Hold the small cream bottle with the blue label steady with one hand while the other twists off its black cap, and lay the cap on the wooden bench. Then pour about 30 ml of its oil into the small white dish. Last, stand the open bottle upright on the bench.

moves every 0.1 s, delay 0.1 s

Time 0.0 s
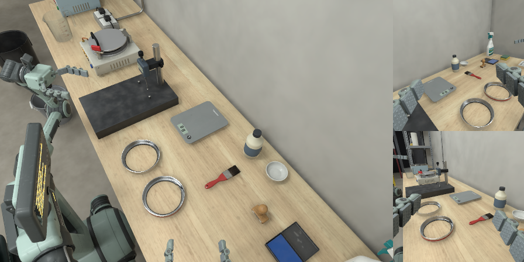C553 R500666293493507600597523505116e470740226 L401650413598507482483486402116e340727452

hold
R500497500 L500497500
R500490500e500490500 L500490500e499490500
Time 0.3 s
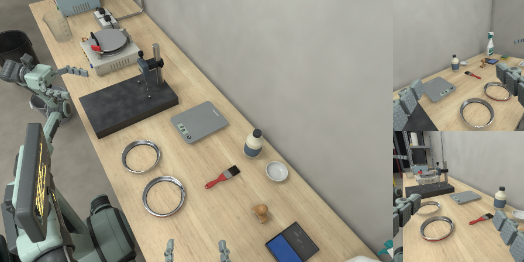C553 R500666293493507600597523505116e470740226 L401650413598507482483486402116e340727452

R500482500e500482500 L500482500e501483500
R500478500e500478500 L499478500e500478500
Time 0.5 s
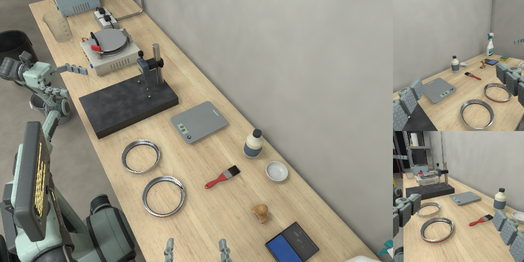C553 R500661293493507600597523505116e470735226 L401646413598507482483486402116e339722452

R500479500e500479500 L500479500e499478500
R500482500e499482501 L500482500e502482500
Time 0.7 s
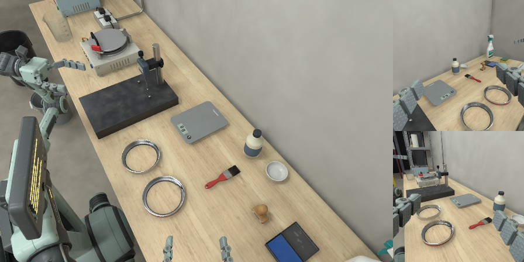C553 R500658293493507600597523505116e470733226 L400642413598507482483486402116e339719452

R500489500e499489501 L500489500e503489499
hold
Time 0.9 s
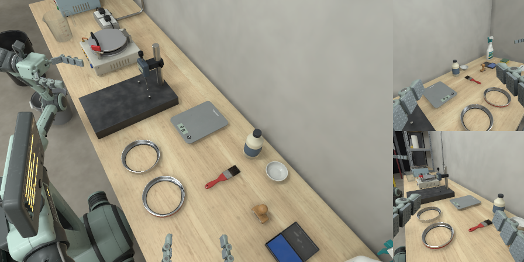C553 R500654293493507600597523505116e470728226 L400638413598507482483486402116e339715452

hold
L500499500
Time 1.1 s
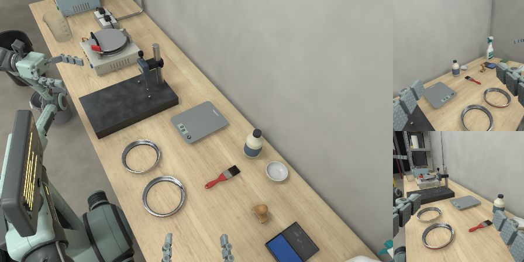C553 R500654293493507600597523505116e469727226 L401638413598507482483486402116e340714452

hold
hold
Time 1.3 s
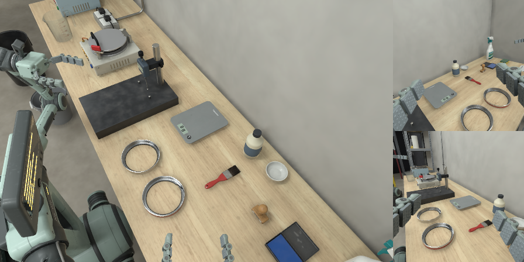C553 R500654293493507600597523505116e470727226 L400638413598507482483486402116e340714452

hold
R501500502
R504500506500501501500
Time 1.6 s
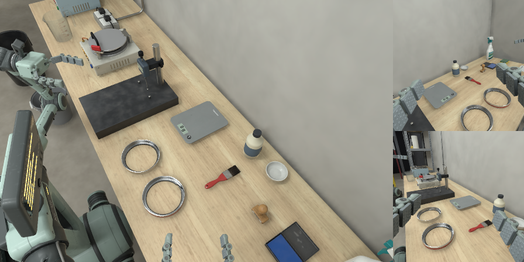C553 R500654293493507600597523505116e470727226 L400638413598507482483486402116e340714452

R508501511499502503500e503498503
R511502515499502504500e505497504
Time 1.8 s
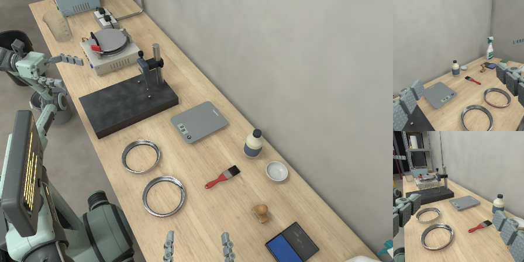C553 R501654295494508600597525504116e470727227 L400638413598507482483486402116e340714452

R514504519498503504500e505498505
R516505523498504505500e506496506
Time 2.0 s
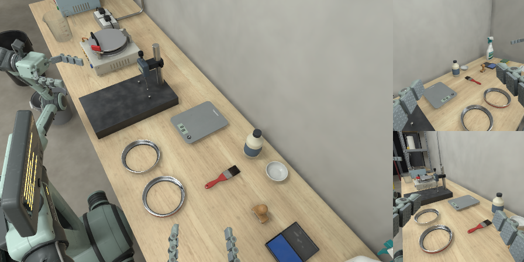C553 R504655298495509600596527502116e471726227 L400638413598507482483486402116e339714452

R518505527498504505500e506496506
R521507531497505505500e507496507
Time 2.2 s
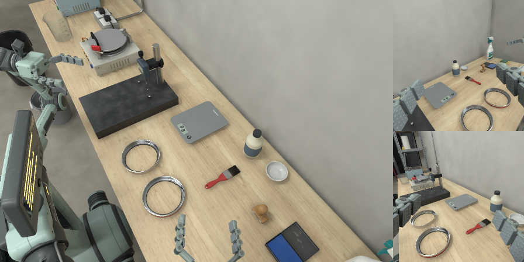C553 R508656306498511599595532498116e473725229 L400638413598507482483486402116e340714452

R522509534497506506500
R522511536497507506500
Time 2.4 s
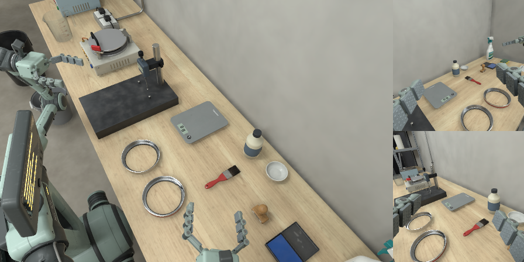C553 R513658313502514599593536493116e475723231 L401638413598507482483486402116e339714452

R523513538496508505500
R523515540496508504500
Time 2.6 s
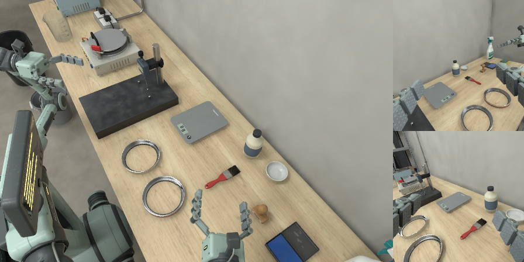C553 R517660320505516599591539489116e476722232 L400638413598507482483486402116e339714452

R523517542496508503500e509491510
R523519542495509502500e508488507
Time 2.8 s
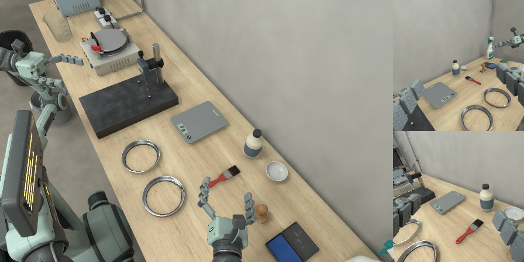C553 R523665332511521597589541480116e479719236 L401638413598507482483486402116e339714452

R521520540495509501500e508487507
R519522539495509500500e507488507
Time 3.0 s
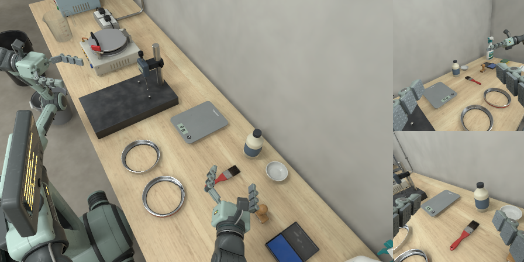C553 R528669341517526595587541473116e481716238 L400638413598507482483486402116e339714452

R518523538495509498500e507487507
R517523536495508497500e507485507
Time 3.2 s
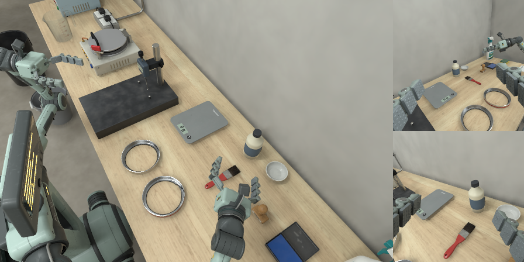C553 R532674350524529593586539466116e483713240 L401638413598507482483486402116e339714452

R516523533495508496500e506487507
R514523529495507495500e505485505
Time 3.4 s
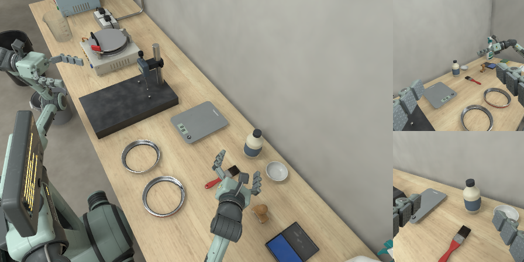C553 R534678355528532590585536461116e484711241 L401638413598507482483486402116e339714452

R512523527496506494500e505486506
R512522523496505493500e504487505
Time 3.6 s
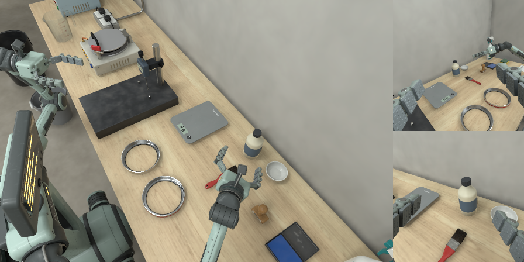C553 R538684363535534587584529454116e486707243 L400638413598507482483486402116e339714452

R510522521496504492500e504484505
R509521517496504492500e503486504
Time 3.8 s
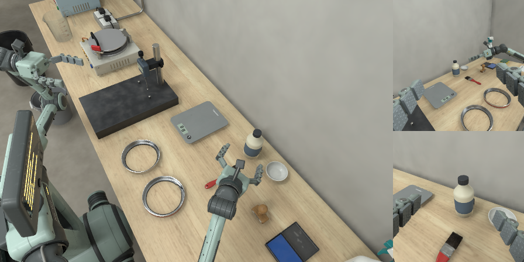C553 R540689368540535585584523451116e487703244 L401638413598507482483486402116e339714452

R507519514496503493500e503488505
R506518512496502493500e502488503
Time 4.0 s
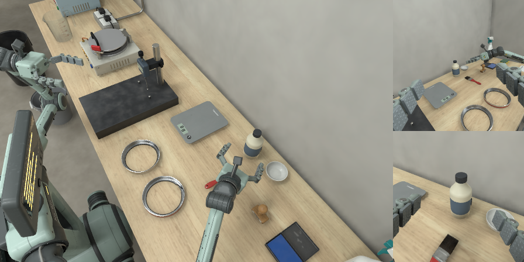C553 R542694371544535583584516448116e487701246 L400638413598507482483486402116e340714452

R505517510497501493500e502487503
R504514507497500494500e501489501
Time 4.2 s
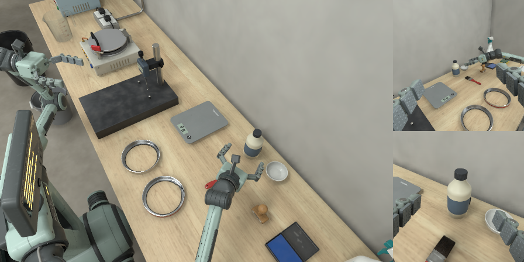C553 R543697373546535582584512447116e487699246 L401638413598507482483486402116e340714452

R504513505497500495500e501490501
R503511504498500496500e501491501
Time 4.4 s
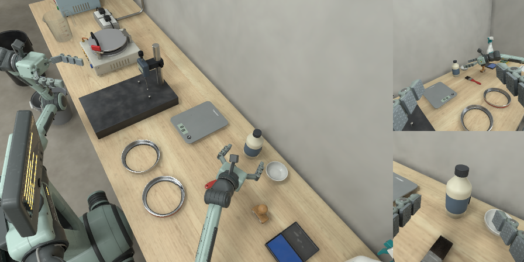C553 R544700375548534581585507447116e488697246 L401638413598507482483486402116e339714452

R502509503498500496500e500493502
R502508502498500497500e500496500
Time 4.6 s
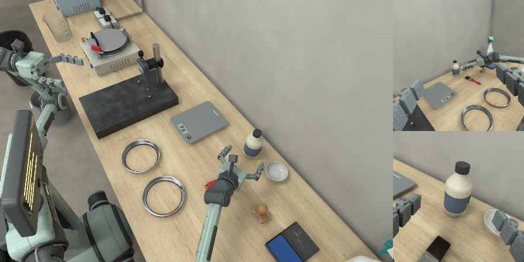C553 R545703376549534580585502447116e488694247 L400638413598507482483486402116e339714452

R501505501499500498500e500497500
R501503500499500499500
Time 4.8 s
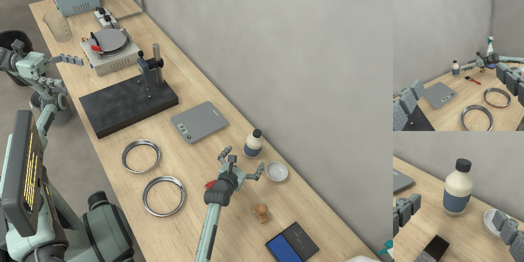C553 R545704376550534580585500447116e488693247 L400638413598507482483486402116e340714452

R500501500
hold
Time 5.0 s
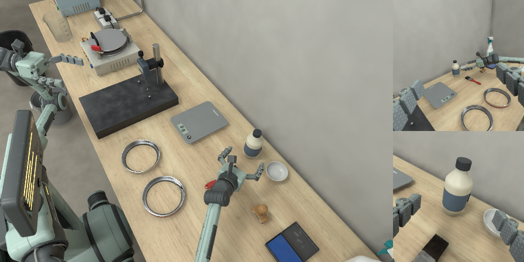C553 R545704376550534580585500447116e488693247 L400638413598507482483486402116e340714452

hold
hold
R506506510500500500472 L500500500504500499500
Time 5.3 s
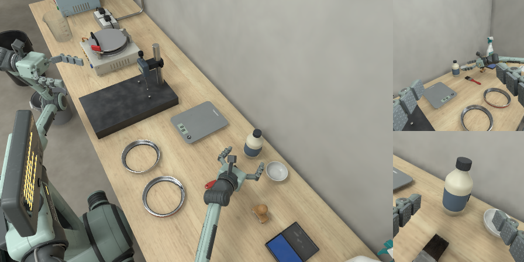C553 R545704376550534580585500447116e488693247 L400638413598507482483486402116e340714452

R513512521 L500500500508501498500
R517517528 L501500501510501498500
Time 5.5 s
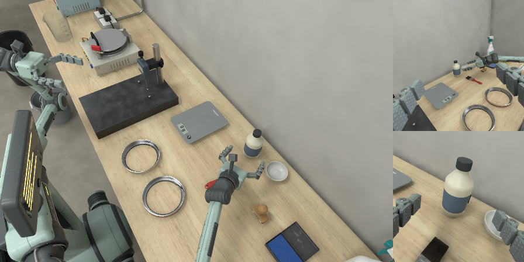C553 R547706379550534580585500447116e489694249 L400638413598507482483490402116e340714452

R518517530 L500500500512501498500
R517516528e507504533 L500500500513501498500
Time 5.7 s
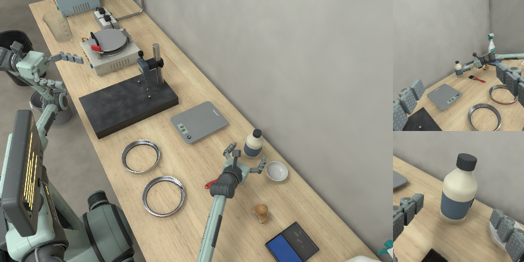C553 R551710386549535580585500447105e490695255 L401638413598507482482499402116e341714452

R515515525e504502527 L500500500515501497500
R512511519 L500500500527502495500
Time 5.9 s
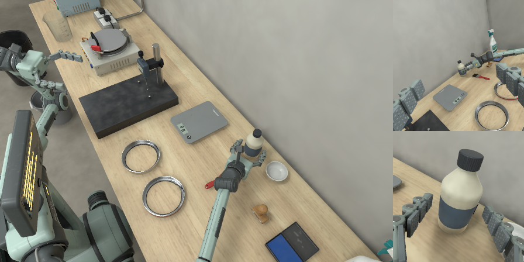C553 R554713392549535580585500447088e492696263 L401638413598507482481510402116e341714452

R509508513 L500500500537502493500
R505505507 L500500499526502495500
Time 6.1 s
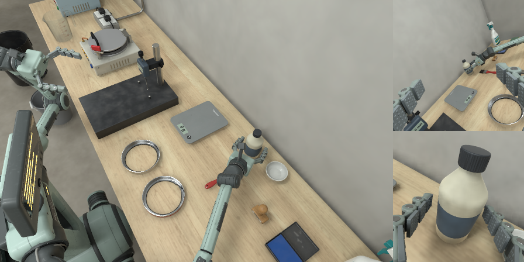C553 R557716396549534580585500447088e493697270 L401638413598507482481541411116e344714452

hold
hold
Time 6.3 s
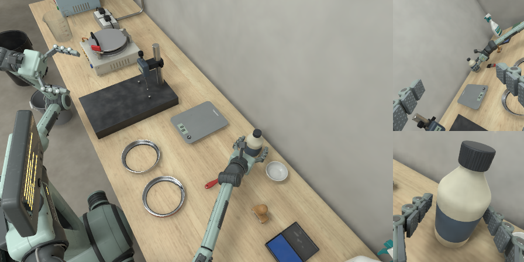C553 R557716397549534580585500447088e493697270 L401638413598507482481548415116e344714452

R500499499500500500462
hold
hold
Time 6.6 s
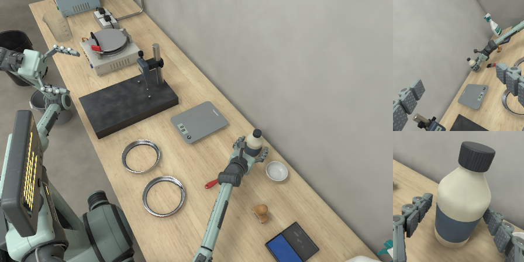C553 R557716397550534580585500447088e493697270 L401638413598507482481548414116e344714452

hold
hold
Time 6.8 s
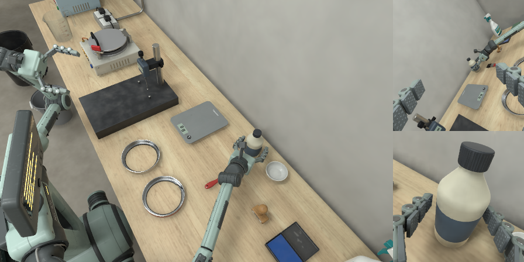C553 R557716397550534580585500447087e493697270 L401638413598507482481548414116e344714452

hold
hold
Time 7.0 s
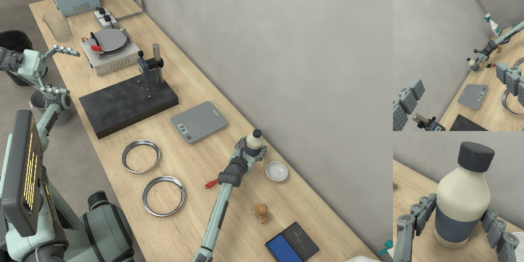C553 R557716397550534580585500447066e493697270 L401638413598507482481548414116e344714452

hold
hold
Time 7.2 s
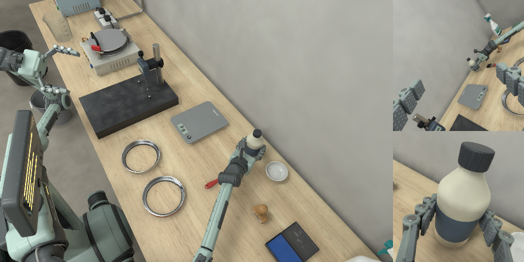C553 R557716397550534580585500447064e493697270 L401638413598507482481548414116e344714452

hold
R500499500 L500500500503500499500
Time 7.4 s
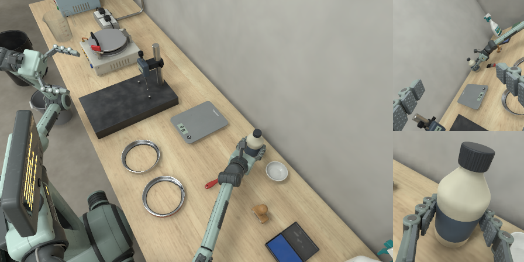C553 R557716397550534580585500447064e493697270 L401638413598507482481548414116e344714452

R500490500 L500500501520501496500
R500479500 L500500500538503492500
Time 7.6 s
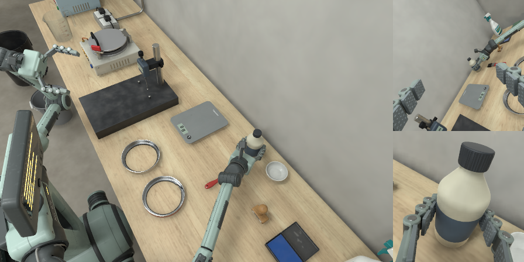C553 R557716397550535580585500447064e493697270 L401638413598507482481553418116e344714452

R500473500 L500499500545504491500e517497500
R500475500 L500499500543503492500
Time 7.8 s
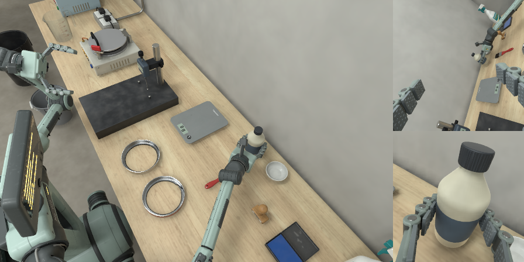C553 R557710397550535580585500447064e493695270 L401638413598507482484578440116e347714452

R500485500 L500500500527502495500
hold
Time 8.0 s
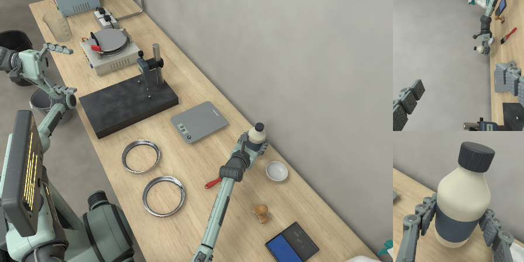C553 R558705397550535580585500447064e493692271 L401638413598507482487593466116e350713453

hold
hold
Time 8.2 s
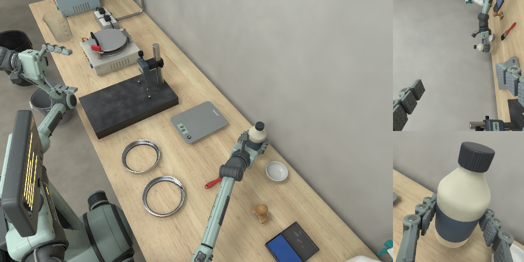C553 R557705397550535580585500447064e493692271 L401638413598507482487594470116e351713452

R486499493500498496500 L500500499520501496460
R471498486500495492500 L500500499540502492460
